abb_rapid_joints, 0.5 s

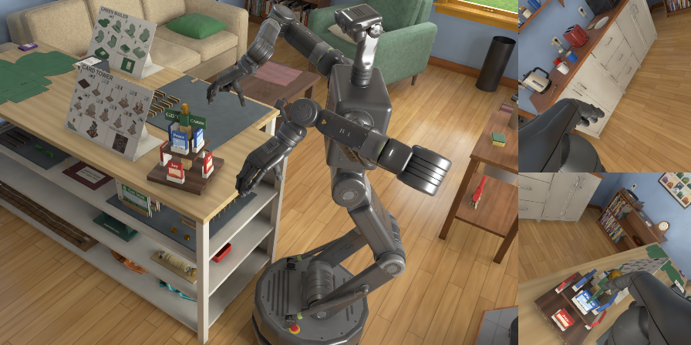R joints 115 36 -95 121 74 -84 85, 424 -84 356, 1 0 -100, 100 1 1, 96, tips 15 -12 123, 24 105 124, 6 106 125, -10 41 66, -22 39 59. L joints 49 120 -21 133 94 -77 59, 276 429 415, 0 0 -100, -86 -51 0, 96, tips 15 12 123, 21 -106 124, 4 -106 125, -13 -107 122, -28 -104 102. Torso joints 356. Base. Camera 266 1403 1183, 1 -80 -60, -100 -7 7
T_ROB_R: MoveAbsJ [115.0,35.9,-95.3,120.6,74.4,-83.9,85.3], vmax, fine, tool0;
T_ROB_R: g_MoveTo 96.0;
T_ROB_R: Set_thumb [14.7,-12.0,123.0];
T_ROB_R: Set_index [24.1,105.4,124.4];
T_ROB_R: Set_middle [6.4,105.9,125.4];
T_ROB_R: Set_ring [-9.9,40.6,66.4];
T_ROB_R: Set_little [-21.6,39.3,59.3];
T_ROB_L: MoveAbsJ [48.9,120.2,-21.4,132.7,94.3,-77.5,58.8], vmax, fine, tool0;
T_ROB_L: g_MoveTo 96.0;
T_ROB_L: Set_thumb [15.0,12.0,123.1];
T_ROB_L: Set_index [21.1,-105.7,124.2];
T_ROB_L: Set_middle [4.0,-106.2,125.3];
T_ROB_L: Set_ring [-12.5,-106.9,121.5];
T_ROB_L: Set_little [-28.1,-104.4,102.2];
Set_torso [356.1];
Set_base [0.0,0.0,0.0];

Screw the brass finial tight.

T_ROB_R: MoveAbsJ [114.7,35.9,-95.4,121.2,74.3,-84.0,85.9], vmax, fine, tool0;
T_ROB_R: Set_thumb [14.8,-12.2,123.4];
T_ROB_R: Set_index [24.0,105.7,124.5];
T_ROB_R: Set_middle [6.3,106.1,125.4];
T_ROB_R: Set_ring [-9.9,40.6,66.5];
T_ROB_R: Set_little [-21.0,39.3,58.8];
Set_base [-0.1,-0.1,0.0];
